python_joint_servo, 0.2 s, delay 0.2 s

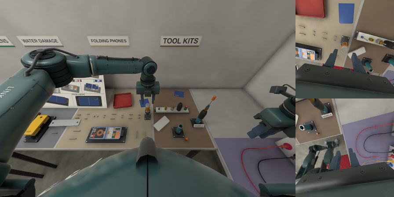R joints 87 103 -79 138 -84 94 35, 257 -379 1031, 0 0 -100, 0 -100 0, 26. L joints 93 11 -103 81 96 -79 70, 478 -1 957, -2 0 -100, 1 -100 0, 44. Torso joints 432. Base. Head 0 46. Camera 110 0 1361, 69 0 -72, 0 -100 0
right.servo_j([1.510, 1.793, -1.383, 2.403, -1.466, 1.647, 0.617])
right.gripper.move(0.026)
left.servo_j([1.629, 0.186, -1.789, 1.408, 1.677, -1.383, 1.215])
left.gripper.move(0.044)
torso.move(0.432)
base.move(0.000, 0.000, 0.000)
head.move(-0.001, 0.803)

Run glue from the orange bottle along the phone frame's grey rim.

left.servo_j([1.625, 0.187, -1.790, 1.396, 1.670, -1.378, 1.204])
head.move(0.001, 0.801)
